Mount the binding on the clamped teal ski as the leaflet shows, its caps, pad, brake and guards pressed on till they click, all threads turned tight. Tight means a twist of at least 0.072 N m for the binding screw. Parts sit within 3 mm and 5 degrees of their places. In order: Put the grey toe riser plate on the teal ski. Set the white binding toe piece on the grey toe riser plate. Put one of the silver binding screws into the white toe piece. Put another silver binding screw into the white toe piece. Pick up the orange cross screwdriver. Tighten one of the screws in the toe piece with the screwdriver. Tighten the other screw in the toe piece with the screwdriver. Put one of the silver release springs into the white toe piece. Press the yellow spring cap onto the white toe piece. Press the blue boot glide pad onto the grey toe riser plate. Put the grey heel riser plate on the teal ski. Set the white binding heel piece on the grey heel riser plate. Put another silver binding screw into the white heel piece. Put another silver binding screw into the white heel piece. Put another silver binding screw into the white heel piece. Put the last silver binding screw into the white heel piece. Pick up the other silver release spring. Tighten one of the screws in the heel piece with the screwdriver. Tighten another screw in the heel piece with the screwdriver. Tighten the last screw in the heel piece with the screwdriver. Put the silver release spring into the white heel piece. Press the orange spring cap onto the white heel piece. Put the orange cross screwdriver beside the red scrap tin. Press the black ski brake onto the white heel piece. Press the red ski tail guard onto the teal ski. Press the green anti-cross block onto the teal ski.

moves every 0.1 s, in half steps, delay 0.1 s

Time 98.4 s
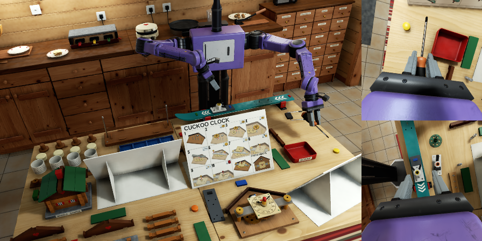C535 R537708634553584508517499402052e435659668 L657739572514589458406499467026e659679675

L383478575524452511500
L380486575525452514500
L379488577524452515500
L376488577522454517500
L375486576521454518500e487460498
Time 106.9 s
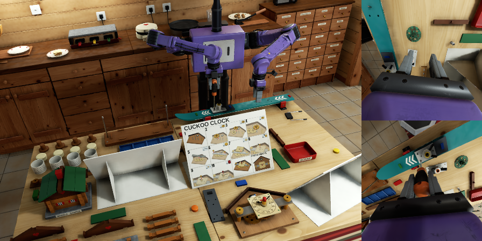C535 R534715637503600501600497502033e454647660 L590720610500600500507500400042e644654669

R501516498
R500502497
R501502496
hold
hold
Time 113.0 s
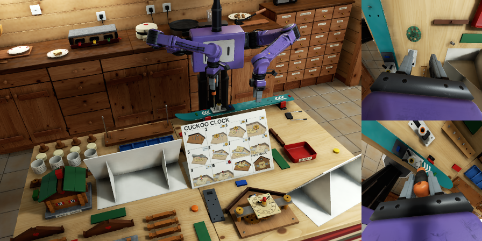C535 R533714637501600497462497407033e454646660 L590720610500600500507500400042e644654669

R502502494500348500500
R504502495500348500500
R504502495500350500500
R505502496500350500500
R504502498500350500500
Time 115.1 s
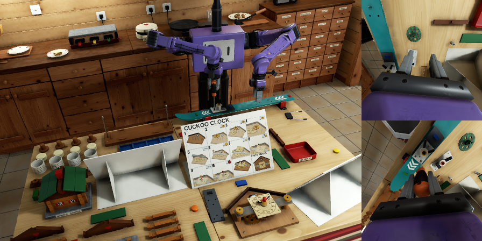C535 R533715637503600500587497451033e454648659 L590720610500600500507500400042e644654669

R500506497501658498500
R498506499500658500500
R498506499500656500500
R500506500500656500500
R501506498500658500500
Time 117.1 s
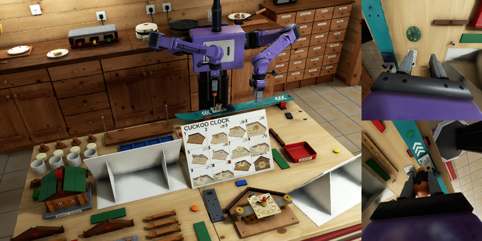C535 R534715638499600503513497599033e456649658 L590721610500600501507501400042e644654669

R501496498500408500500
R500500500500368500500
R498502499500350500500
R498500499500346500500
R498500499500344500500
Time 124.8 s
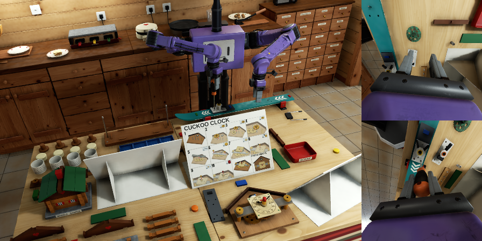C535 R533714637503600500578498437033e453648660 L590720610500600500507500400042e644654669

R504502498500392500500
hold
hold
hold
hold
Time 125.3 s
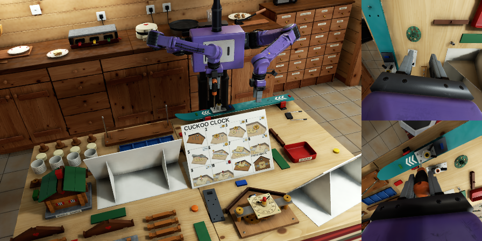C535 R534714637502600502600498501033e454648659 L590720610500600500507500400042e644654669

hold
R501506496500498500500
R500510497
R500516497
R500518497500508500500
R500514497502550501500
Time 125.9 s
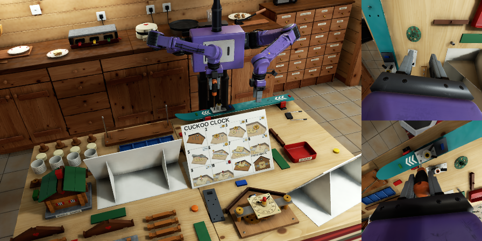C535 R534715637502600502600498503033e454648659 L590720610500600500507500400042e644654669

R501508496502596501500
R500506497502634501500
R500506497500650500500
R497506498500654500500
R497506498501656498500
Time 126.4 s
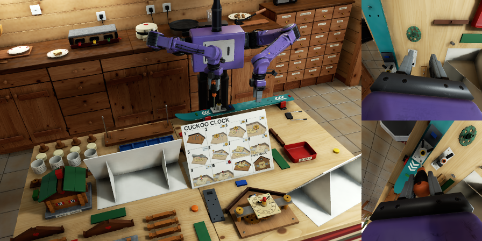C535 R533716637503600500574498433033e454649659 L590720610500600500507500400042e644654669

R498506499501656498500
R500506497500652500500
R501506498500624500500
R501506498500592500500
R501506498500568500500
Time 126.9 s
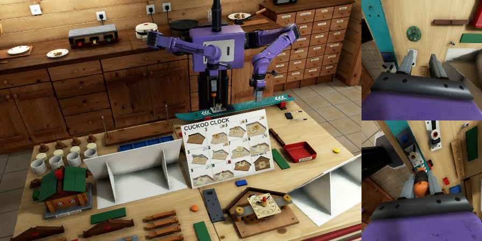C535 R533716637502600498488498401033e453648659 L590720610500600500507500400042e644654669

R501506496500558500500
R501506496500554500500
R501506496500558500500
R501506498500584500500
R501506498500616500500
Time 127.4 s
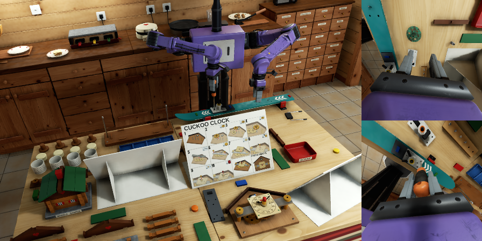C535 R533716638501600497446498416033e454648659 L590720610500600500507500400042e644654669

R503506500500642500500
R504506498502652501500
R504506498502656501500
R502506497502656501500
R502506497500658500500
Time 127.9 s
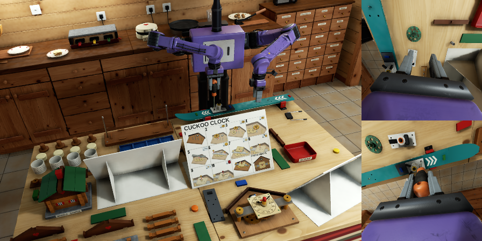C535 R533716638498600498400498494033e455648658 L590720610500600500507500400042e644654669

R502506497500658500500
R504506495502658501500
R504504495502652501500
R504504495502624501500
R502502497502592501500
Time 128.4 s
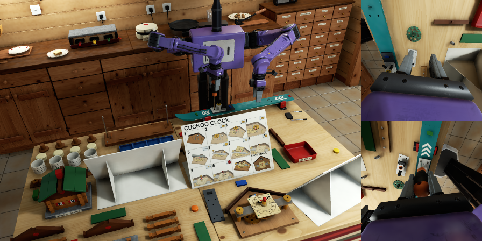C535 R534716638498600501451498587033e456649657 L590720610500600500507500400042e644654669

R501502496502568501500
R501500496500556500500
R501500496500554500500
R502498497500550500500
R501492498502534501500
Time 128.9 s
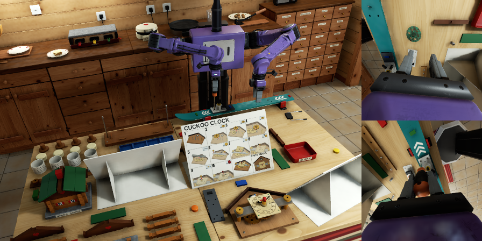C535 R534716638498600502503498600033e456650657 L590720610500600500507500400042e644654669

R501488498500508500500
R501490498500454500500
R500496497500404500500
R498500499500366500500
R498502499500352500500
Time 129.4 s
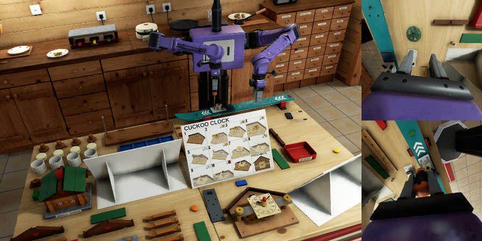C535 R534714638498600502495498600033e456649657 L590720610500600500507500400042e644654669

R498502499500346500500
R500502497501344498500
R500502497501344498500
R500502497501344498500
R498502496498344499500
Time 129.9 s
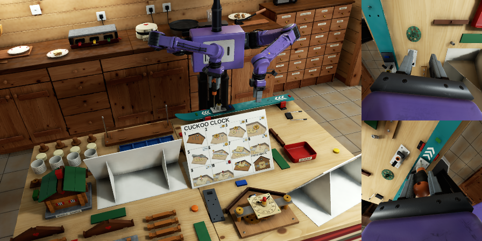C535 R534714638497600500409498542033e456648658 L590720610500600500507500400042e644654669

R498502496498344499500
R498502496498344499500
R498502496500344500500
R501502496500344500500
R502502494500344500500
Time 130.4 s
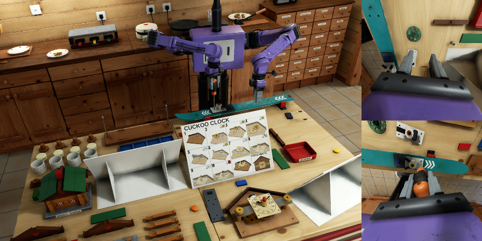C535 R533714638500600497422498437033e454648659 L590720610500600500507500400042e644654669

R502502494501344498500
R502502494501344498500
R501502496501344498500
R502502497500344500500
R502502497500344500500
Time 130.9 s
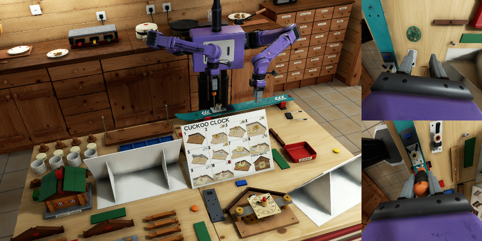C535 R533714637503600499522498403033e453648660 L590720610500600500507500400042e644654669

R504502495500344500500
R504502495500344500500
R504502498501352498500
R504502498501392498500
R501502498500440500500
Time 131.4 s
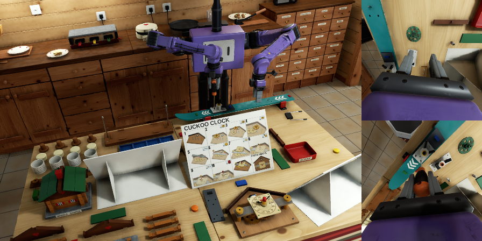C535 R534714637502600502599498485033e454648659 L590720610500600500507500400042e644654669

hold
hold
hold
hold
R502504497
R502508497
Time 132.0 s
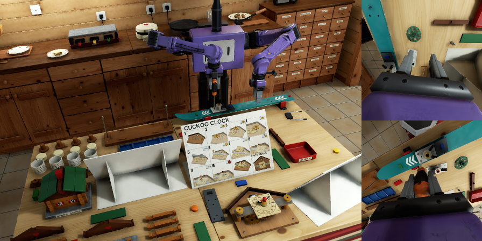C535 R534714637502600502600498502033e454648659 L590720610500600500507500400042e644654669

R502514497
R500518497501508498500
R500514497500548500500
R498508496500596500500
R500506497500634500500
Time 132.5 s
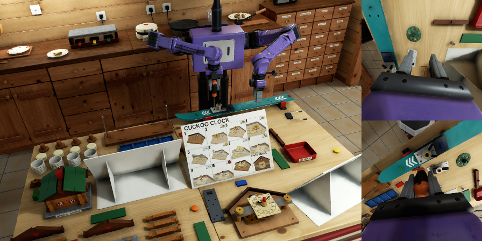C535 R534716637502600502599498488033e454649659 L590720610500600500507500400042e644654669

R500506497500650500500
R500506497501654498500
R498506499501656498500
R498504499501656498500
R500504500500656500500
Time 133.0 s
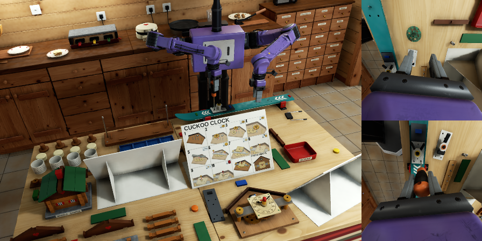C535 R533716637503600499538498408033e453649659 L590720610500600500507500400042e644654669

R501504498502656501500
R501504498502658501500
R501504498500658500500
R503504500500656500500
R503504500500656500500e498502499
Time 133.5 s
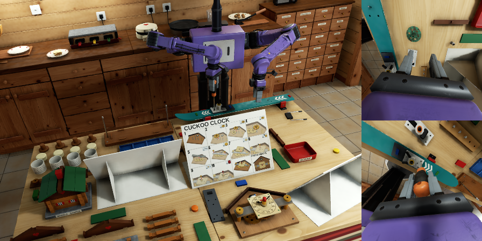C535 R533716638500600498425498433033e454649659 L590720610500600500507500400042e644654669

R504504498500656500500
R504504498500656500500
R504504498500658500500
R504504498500658500500
R504504495500658500500
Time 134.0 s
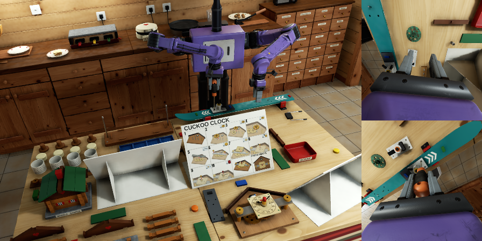C535 R534716638498600499404498528033e455650657 L590720610500600500507500400042e644654669

R504504495502656501500
R504504495502656501500
R504502495500656500500
R501498496500648500500
R501492496501606498500
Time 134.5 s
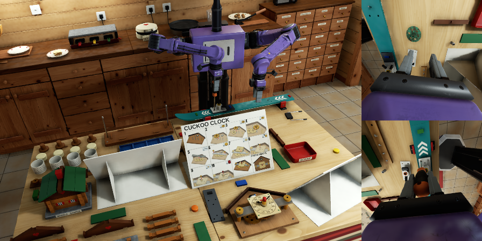C535 R534716638497600502483498598033e456651656 L590720610500600500507500400042e644654669

R501486496501550498500
R501490498500472500500
R501494498500408500500
R500500500500366500500
R500500497500350500500
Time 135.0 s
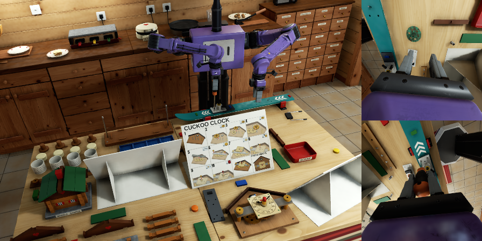C535 R534714638498600502475498597033e455651657 L590720610500600500507500400042e644654669

R498502499500346500500
R498502499500346500500
R498502499500344500500
R500502497498344499500
R498502496500344497500
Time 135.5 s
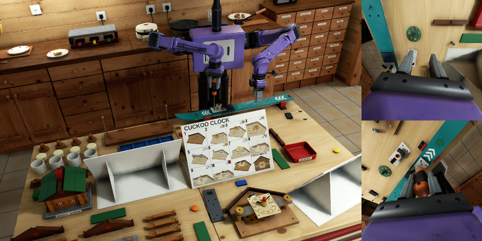C535 R534714638497600499405498532033e455649658 L590720610500600500507500400042e644654669

R498502496501344498500
R498502496500344500500
R501502496500344500500
R501502496498344499500
R502502494500344500500
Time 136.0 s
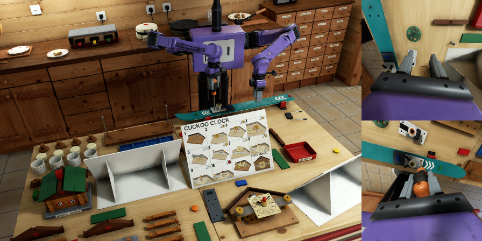C535 R533714638500600497430498429033e454648659 L590720610500600500507500400042e644654669

R502502494500344500500
R502502494501344498500
R501502496501344498500
R501502496501344498500
R501502496498344499500
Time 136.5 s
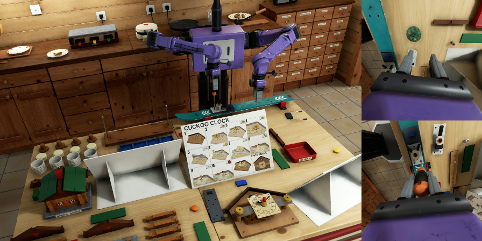C535 R533714637503600499533498406033e453649659 L590720610500600500507500400042e644654669

R504502495498344499500
R505500496500344500500
R504500498500352500500
R502502497500392500500
R501502498500440500500
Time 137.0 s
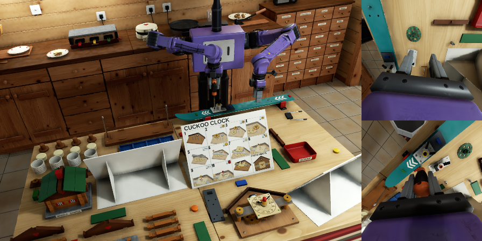C535 R534714637503600502599498485033e454648659 L590720610500600500507500400042e644654669

hold
hold
hold
hold
R501506496
R501510496
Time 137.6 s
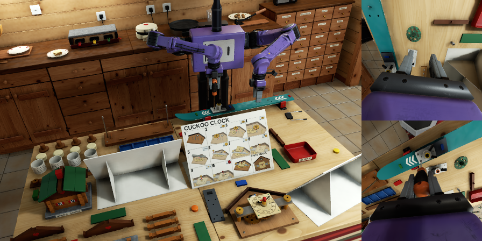C535 R534714637502600502600498502033e454648659 L590720610500600500507500400042e644654669

R501516496
R500518497500506500500
R500514497500548500500
R500508497500594500500
R500506497500630500500
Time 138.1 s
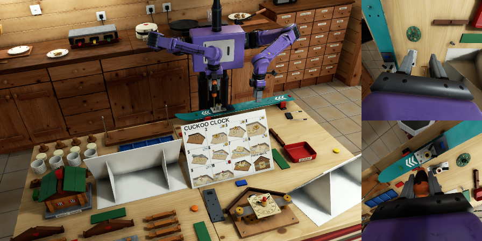C535 R534716637502600502599498489033e454649658 L590720610500600500507500400042e644654669

R500506497500646500500
R500506497501652498500
R500506497501652498500
R500506497501652498500
R501506498501652498500
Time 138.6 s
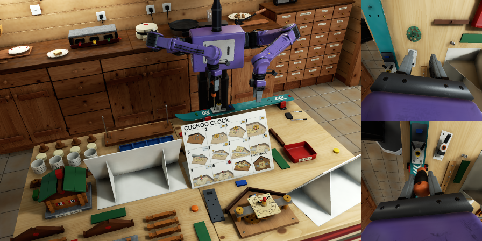C535 R533716637503600499541498409033e453649659 L590720610500600500507500400042e644654669

R501506498500654500500
R501506498500654500500
R501506498500654500500
R501504498500652500500
R504504498500652500500e497504500
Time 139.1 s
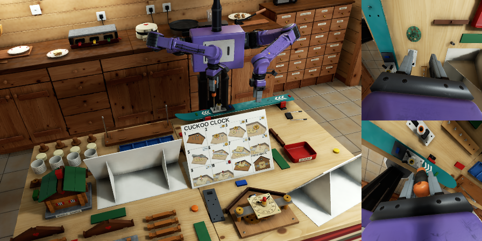C535 R533716638500600498437498422033e454649659 L590720610500600500507500400042e644654669

R504504498500654500500
R504504498500654500500
R500502497500456500500
hold
hold
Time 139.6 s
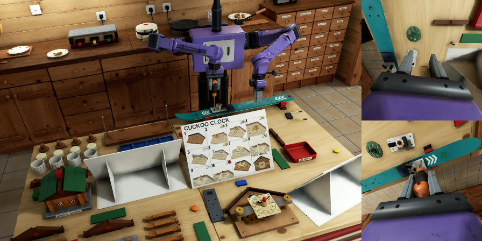C535 R533716638498600498401498484033e455650657 L590720610500600500507500400042e644655669

L500504497
R501502496500472500500
hold
hold
R500504497500522500500
